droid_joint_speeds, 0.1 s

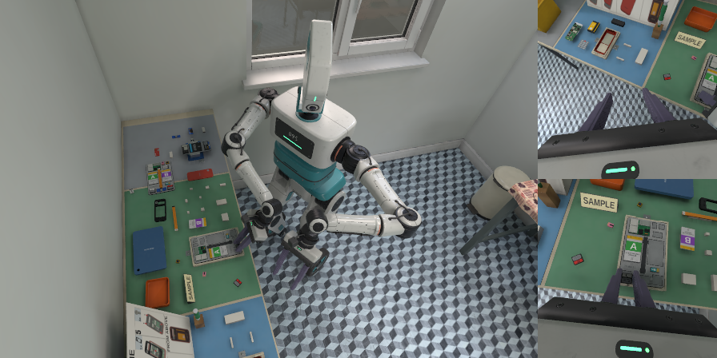R joints 91 -16 -107 67 -111 87 115, 522 80 870, 44 -25 -86, -48 -87 0, 25. L joints 95 70 -90 115 -109 75 51, 527 336 982, 50 3 -87, 7 -100 0, 70. Torso joints 347. Base. Camera 950 604 2122, -47 -42 -77, -71 71 5

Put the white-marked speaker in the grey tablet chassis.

[-0.03, 0.01, -0.03, -0.02, -0.02, -0.04, -0.01, 0.83, 0.00, 0.00, 0.00, 0.01, 0.00, 0.00, 0.00, 0.45, 0.000, 0.000, 0.000, 0.00]
